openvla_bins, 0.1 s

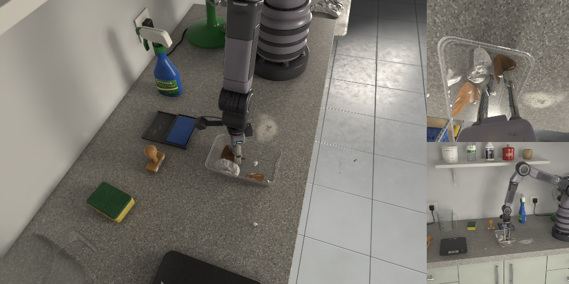R 61 32 731, 7 60 80, -13 -79 60, 21. Camera 1543, -7 -60 -80

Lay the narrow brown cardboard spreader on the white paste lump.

128 129 130 128 128 128 57
